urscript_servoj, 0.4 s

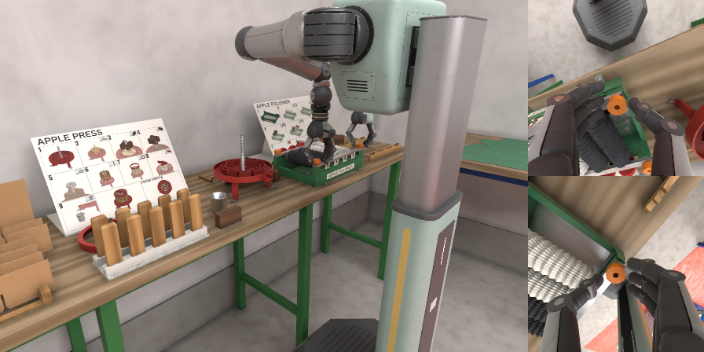R joints 100 84 -122 128 -72 -13 -90, 330 -401 114, -1 0 -100, -75 -66 1, 36, tips 0 -28 145, 23 25 146, 0 26 146, -23 25 146. L joints 90 -8 -110 105 -71 -5 86, 326 -94 111, 0 1 -100, 45 89 1, 35, tips 0 28 145, 23 -25 147, 0 -25 147, -23 -25 147. Torso joints 830. Base. Camera -423 928 499, 67 -66 -34, -70 -71 -1
servoj([1.7426, 1.4663, -2.1342, 2.2335, -1.2517, -0.2256, -1.5664]) # right
rq_move(182) # right
set_thumb([0.000, -0.028, 0.145]) # right
set_index([0.023, 0.025, 0.146]) # right
set_middle([0.000, 0.026, 0.146]) # right
set_ring([-0.023, 0.025, 0.146]) # right
servoj([1.5740, -0.1432, -1.9118, 1.8408, -1.2472, -0.0882, 1.4985]) # left
rq_move(184) # left
set_thumb([0.000, 0.028, 0.145]) # left
set_index([0.023, -0.025, 0.147]) # left
set_middle([0.000, -0.025, 0.147]) # left
set_ring([-0.023, -0.025, 0.147]) # left
set_torso([0.830])
set_base([0.000, 0.000, 0.0000])

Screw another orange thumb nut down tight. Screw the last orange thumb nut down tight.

servoj([1.7634, 1.4800, -2.1573, 2.2286, -1.2450, -0.2258, -2.5012]) # right
rq_move(183) # right
set_thumb([0.000, -0.027, 0.145]) # right
servoj([1.5610, -0.1470, -1.9003, 1.8276, -1.2619, -0.0943, 2.3848]) # left
set_middle([0.000, -0.026, 0.146]) # left
set_base([0.000, 0.000, 0.0003])
